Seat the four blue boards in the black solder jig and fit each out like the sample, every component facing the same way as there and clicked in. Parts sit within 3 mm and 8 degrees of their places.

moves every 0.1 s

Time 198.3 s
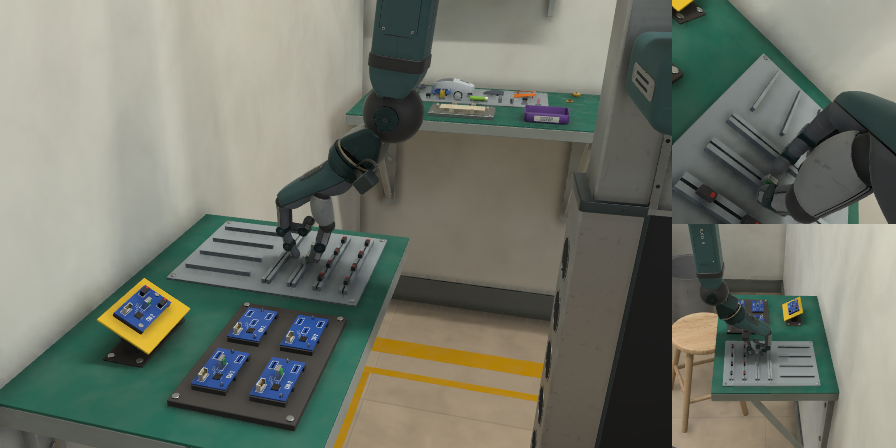C524 R491601450499600502405498532005t515533624i515561625m507544574e536462437

hold
R500500500
hold
Rt500504500i501495500
hold
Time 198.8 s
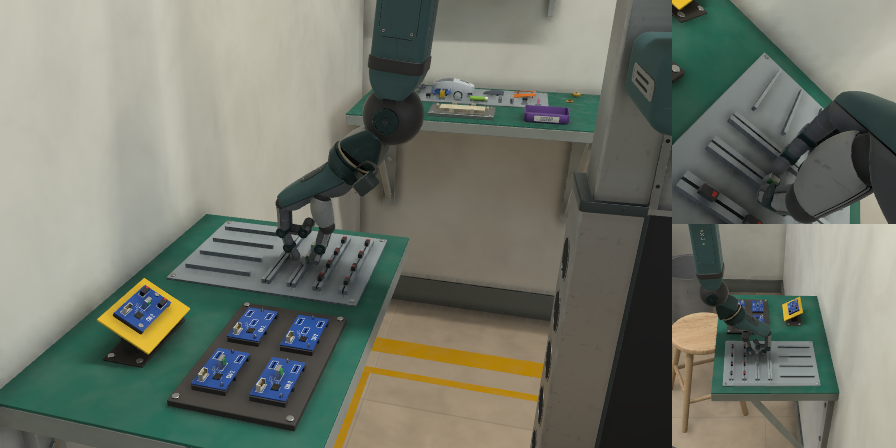C524 R491601450499600502405498532004t515533624i516560625m507544574e536463437

Rt500504500i501495500
Rt500505500i500495500
Ri500495500
Rt500501499i500498499
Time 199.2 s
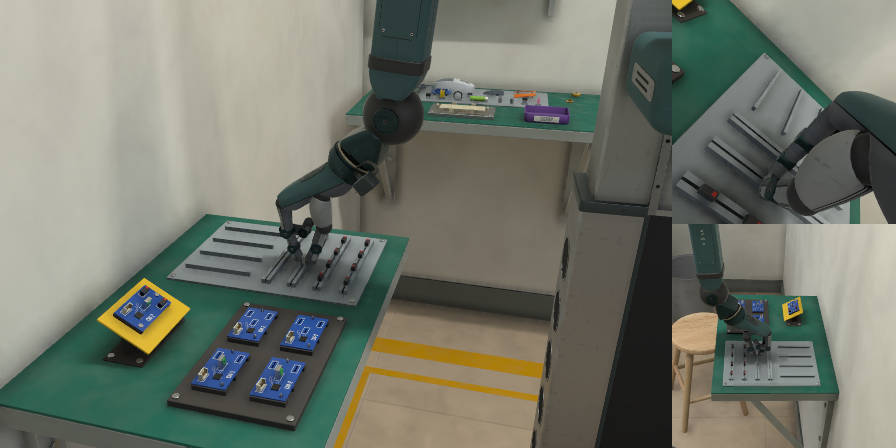C524 R491601450499600502405498532000t515537625i516555626m507544574e536463437

Rt500501499m500500499
Rm500500498
hold
Rm500499498
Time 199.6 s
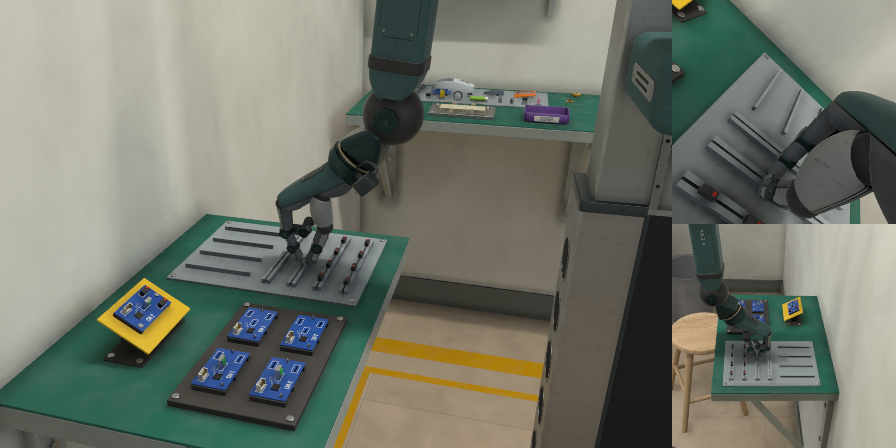C524 R491601450499600502405498532000t515537624i516555625m507544573e536463437

hold
hold
R500499500
R500498500
R500497500
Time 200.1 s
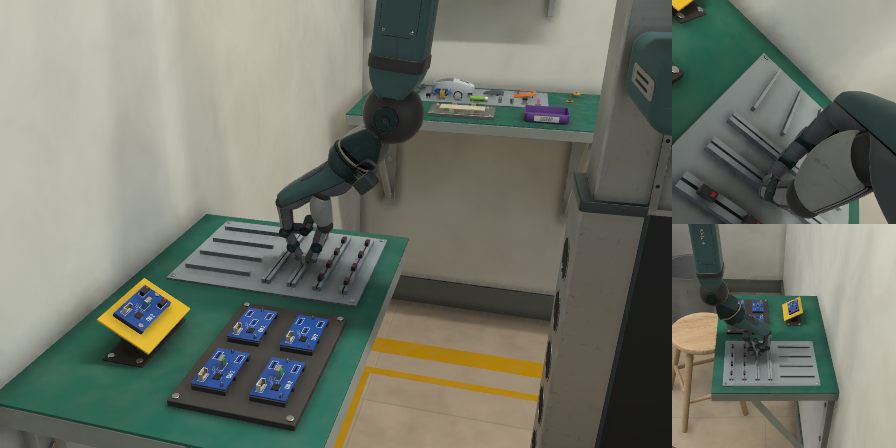C524 R491601450499600502405498532000t515537624i516556625m507543572e536462437

R500496500
R500494500
R500490500
R500486500
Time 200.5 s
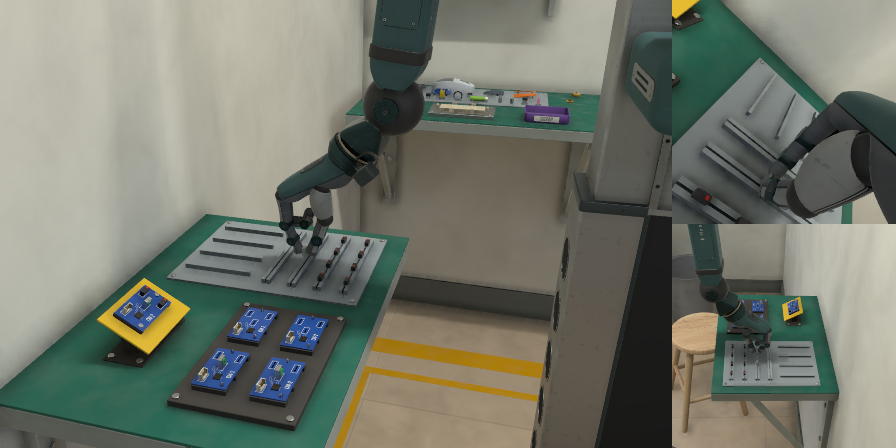C524 R491597450499600502405498532000t515537624i516556625m507543572e537460437

R500486500
R498491505501500501500
R495498509502500502500
R496501508
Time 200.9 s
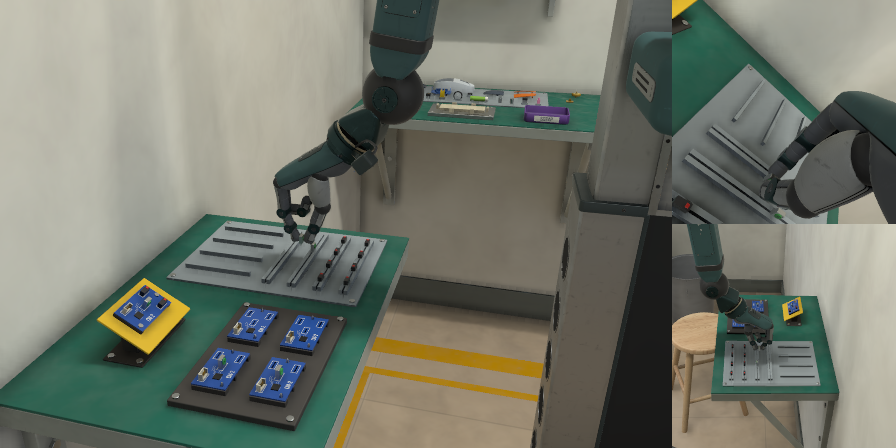C524 R489595452497600503405496532000t515537624i516556625m507543572e539457437

hold
hold
hold
B504500500
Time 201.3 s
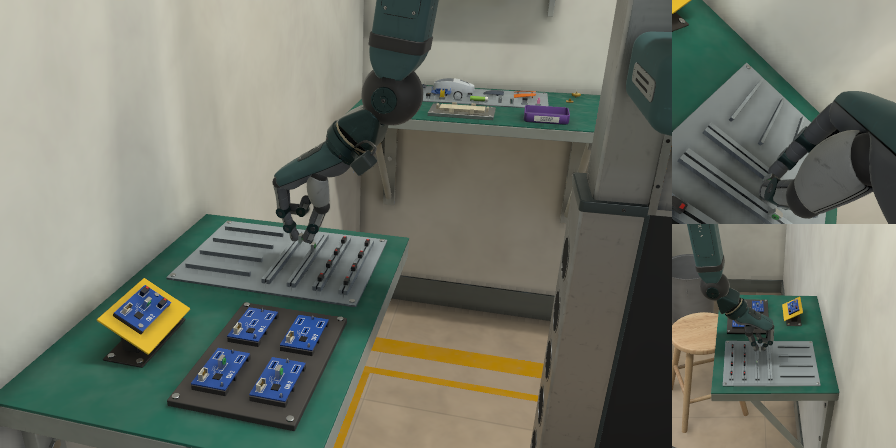C524 R489595453497600503405496532000t515537624i516556625m507543572e539457438

B515500499
B530500499
B544500499
B553500499
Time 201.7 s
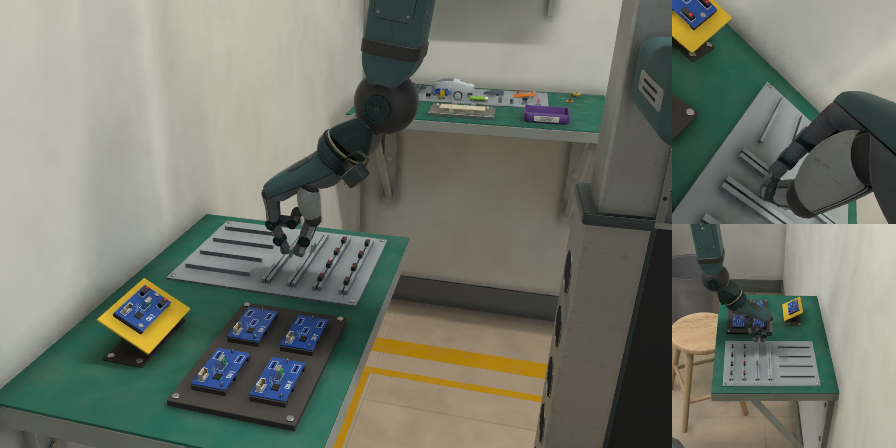C524 R486595439497600503406496533000t515537624i516556625m507543571e536457427

B558500498
B558500498
B552500498
B542500498
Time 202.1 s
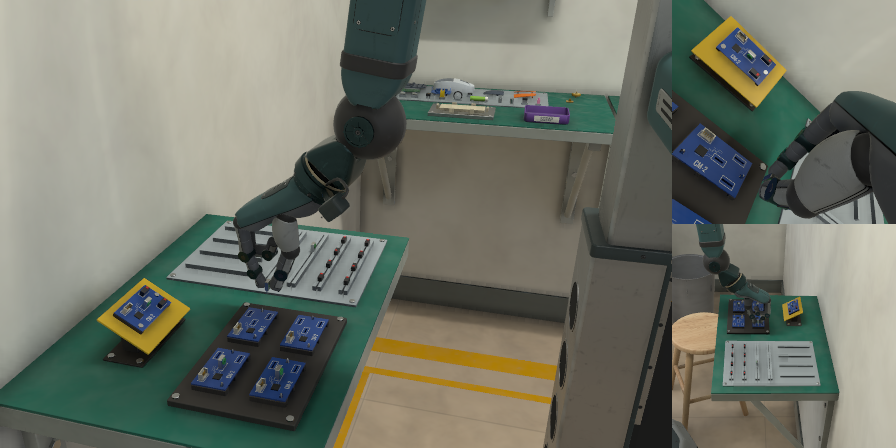C524 R480595417497600504406496533000t515537624i516556625m507543571e530457405

B527500499
B512500500
hold
hold
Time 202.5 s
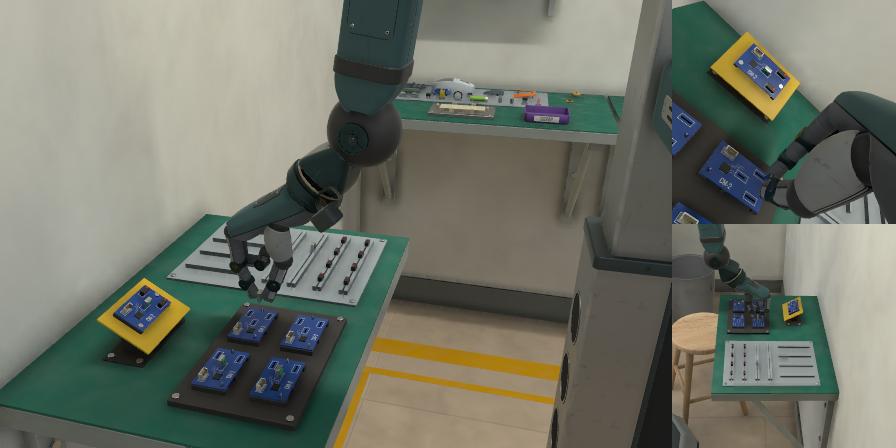C524 R479595414497600503406496533000t515537624i516556625m507543571e528457398

hold
hold
hold
hold
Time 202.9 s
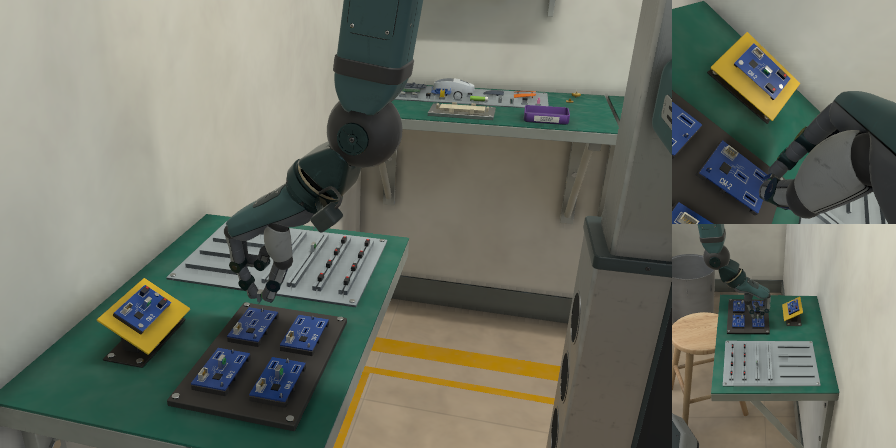C524 R479595413497600503406496533000t515537624i516556625m507543571e528457398

R497504493499500501500
R494508487498500501500
R495509490
R497507496
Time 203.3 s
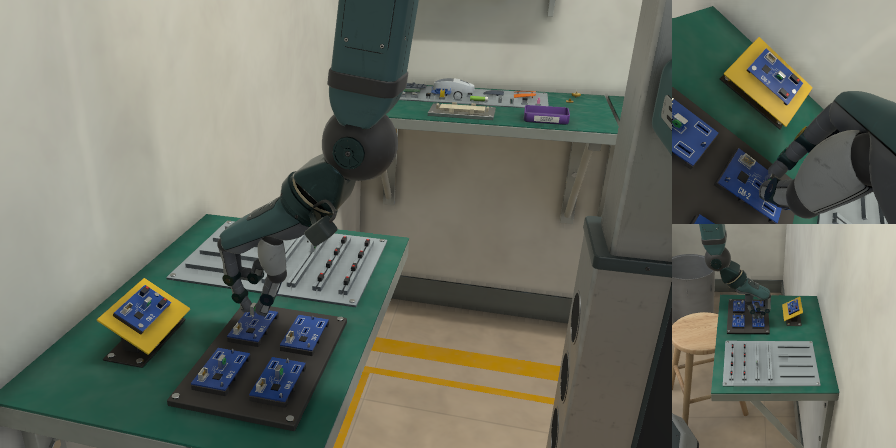C524 R478597410496600502406496533000t515537624i516556625m507543572e526460397

R500505500
R500503500
hold
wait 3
R500501500
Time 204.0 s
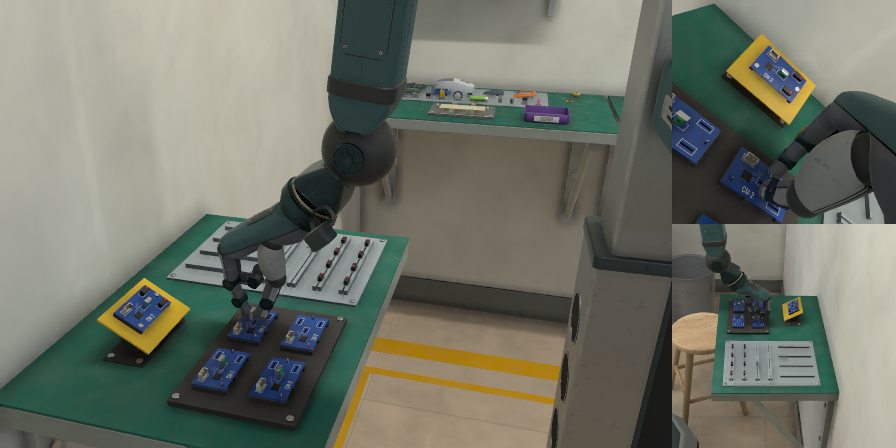C524 R477599410496600502406496533000t515537624i516556625m507543572e526461397

R500502500
R501503500
hold
R500501500
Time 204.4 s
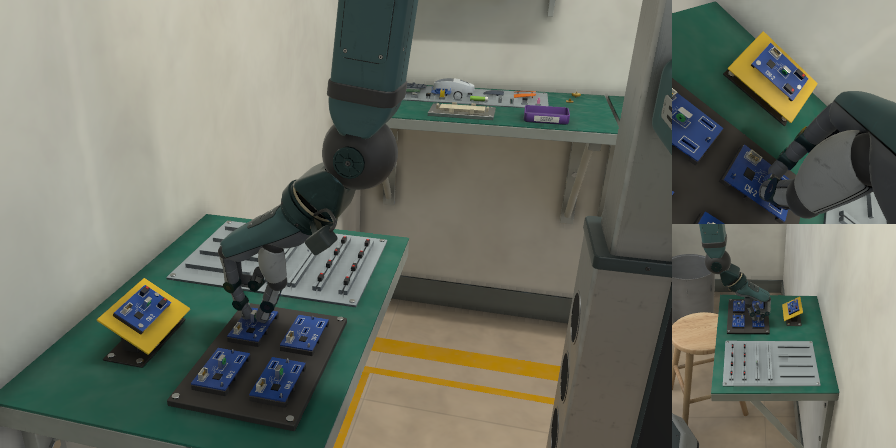C524 R478600410496600502406496533000t515537624i516555625m507543572e525462397

hold
hold
hold
Rt500501500i500499500
Rt500501500i500499500
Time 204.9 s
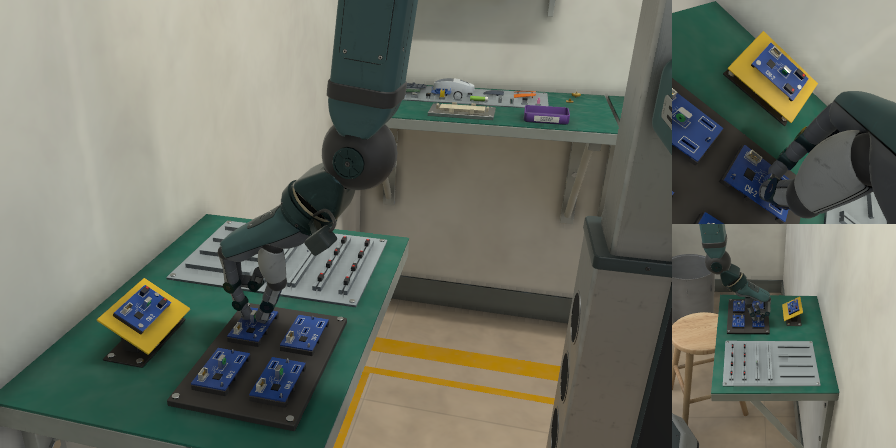C524 R477600410496600502406496533000t515537624i516556626m507543571e525462397

Rt500498500i500502500
Rt500496500i500504500
hold
Rt500498500m500500501
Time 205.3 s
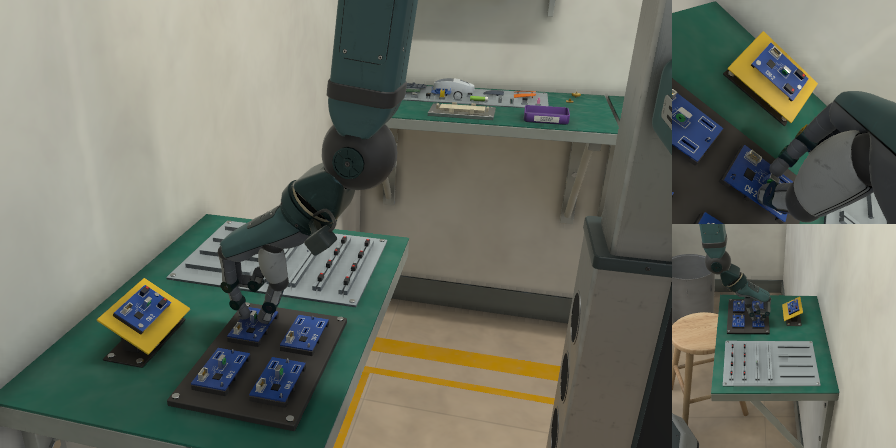C524 R477600410496600502406496533003t515533624i516559626m507543572e525462397

Ri499502500m500500502
hold
hold
Rm500500501
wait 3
R500499499
R500497499
R500495500
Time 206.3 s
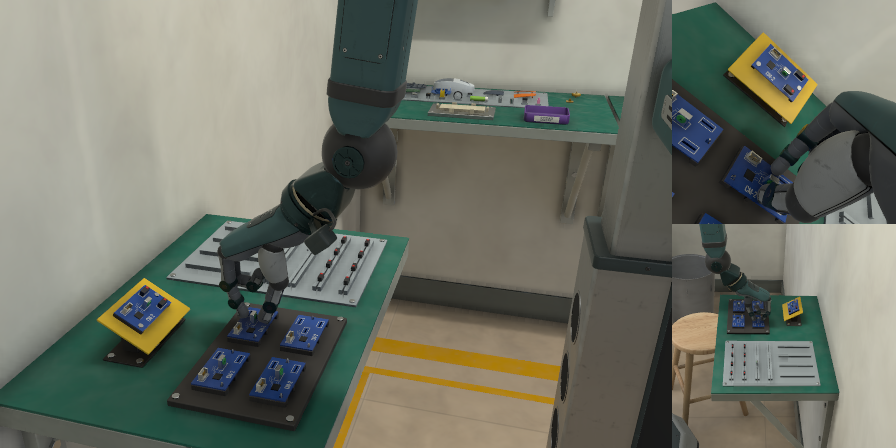C524 R477599410496600501406496533004t515533624i515561625m507543574e525462397

R501493500500500499500
R502492500499499497500
R504494498499499496500
R509497497
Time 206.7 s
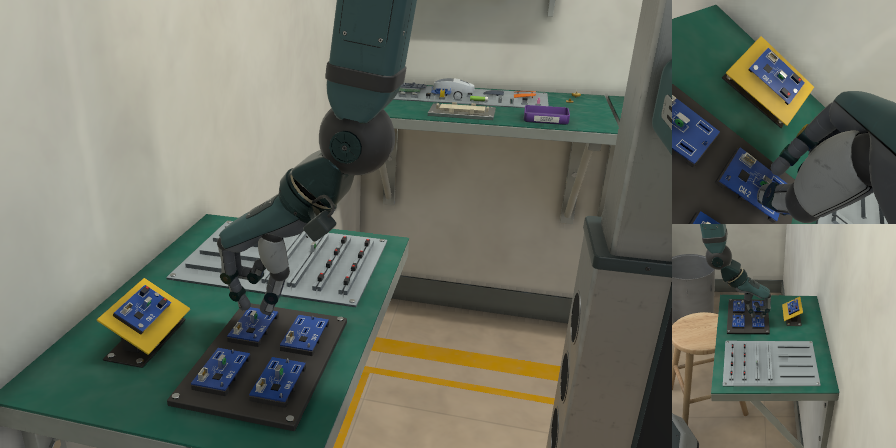C524 R478597409500600501405499532004t515533624i515561625m507543574e527459396

R509499497
R505500498
hold
hold
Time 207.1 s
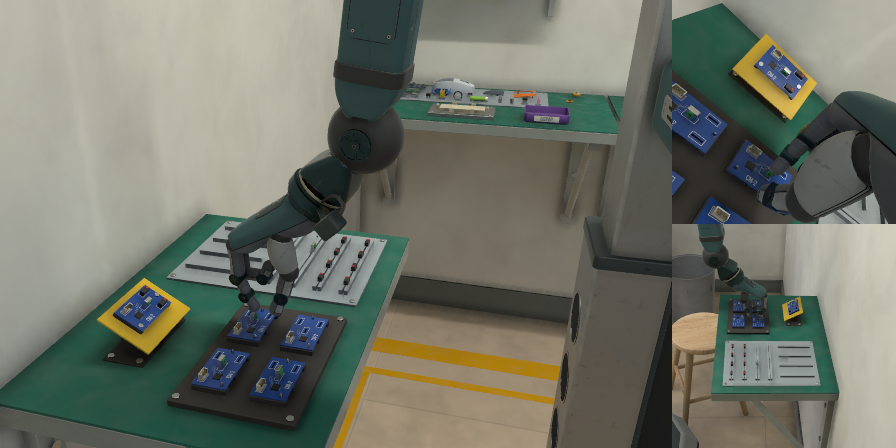C524 R481596408500600501405500532004t515533624i515561625m507543574e527458396

hold
R500503500
R500506500
R500507501
R501508501
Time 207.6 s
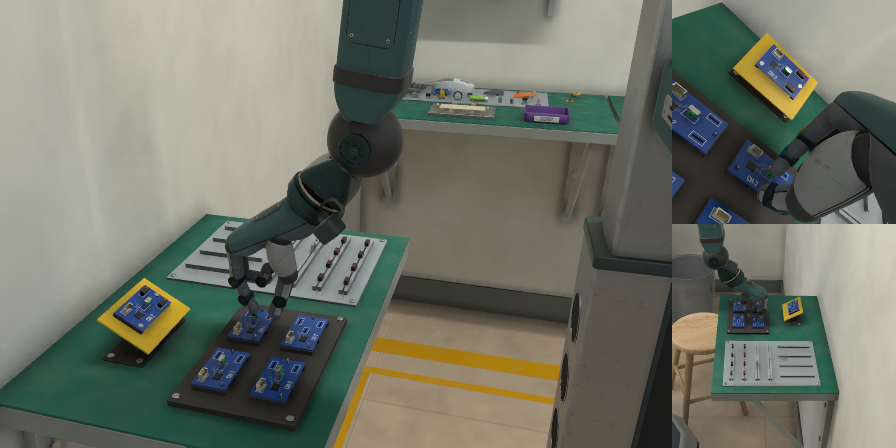C524 R480597408500600501405499532003t515533624i516559625m507543574e527459396

R502510501i499503501
R503512501
R504513500i499506502
R504512498i499507502
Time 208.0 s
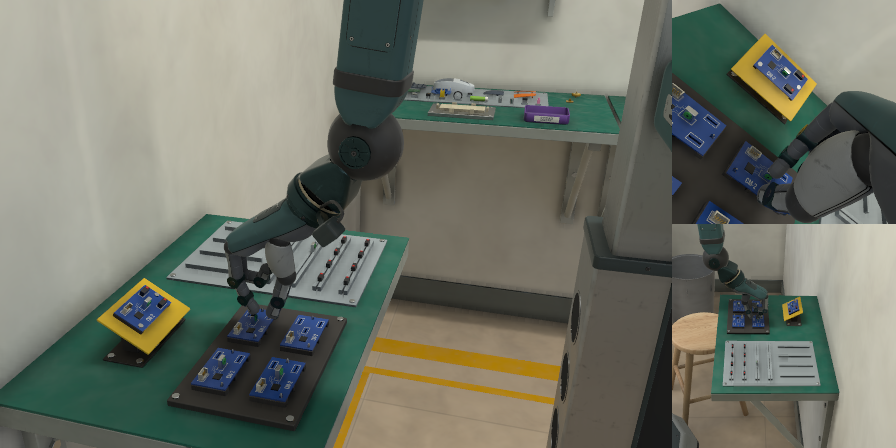C524 R480598409498600501405498533002t515533624i516556624m507543574e526460396

Ri499508502
Ri498509503
hold
Ri498510503
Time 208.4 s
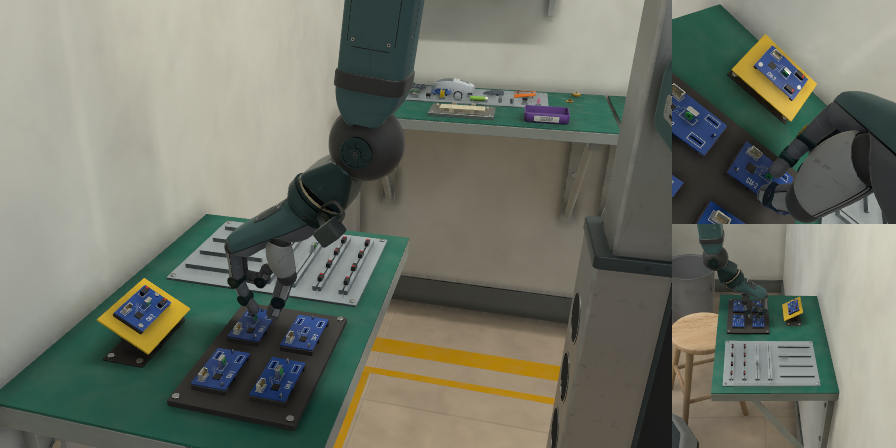C524 R480598409498600501405498533002t515533624i516557624m507543574e526460396

Ri498511503
R503506500
R503500500i498512503
R501495501
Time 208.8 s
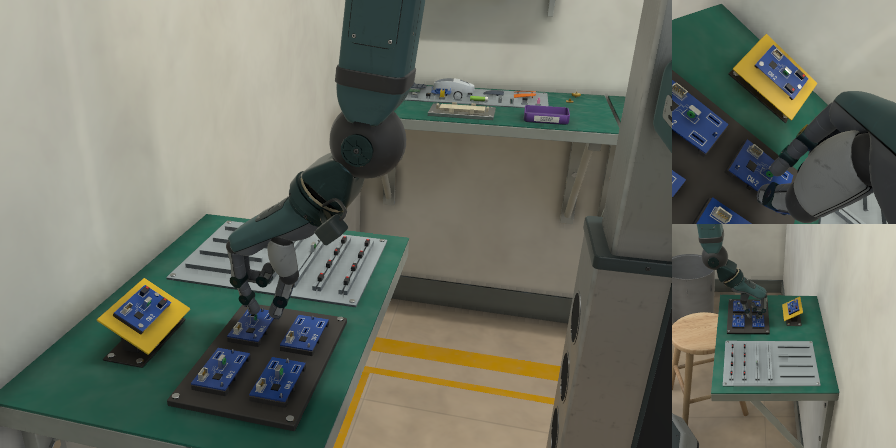C524 R481597408499600501405499532004t515533624i515561626m507543574e527459396

R500491501i499509501
R500486500i500497499
R501486501500500500500i501493498
R502497506501500500500
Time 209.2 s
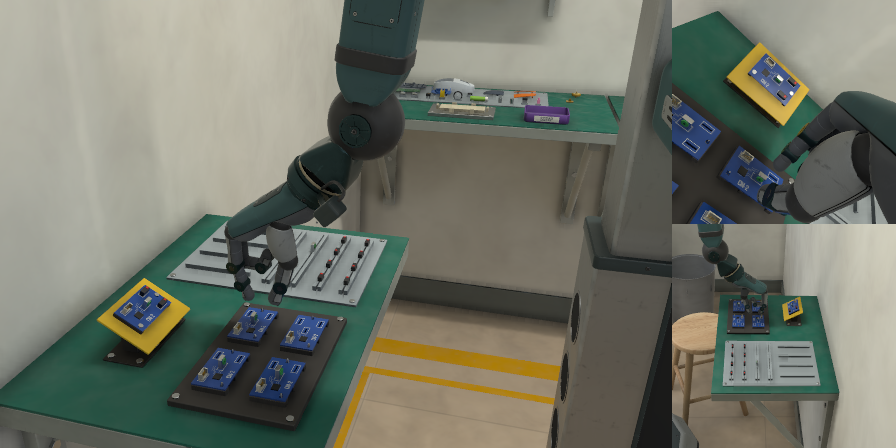C524 R481593408500600501405499532007t515533624i515566627m507543574e529454395

R504509510502500501500
R503509508
R502504503i500499500
hold
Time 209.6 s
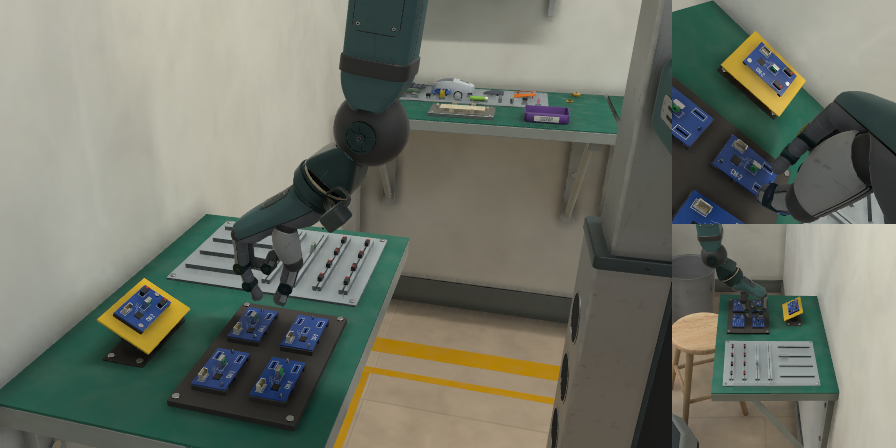C524 R482595411499600503405498533005t515533624i515562626m507543574e529456397

R501500500500500500500
B499500500
B493500500
B480500500
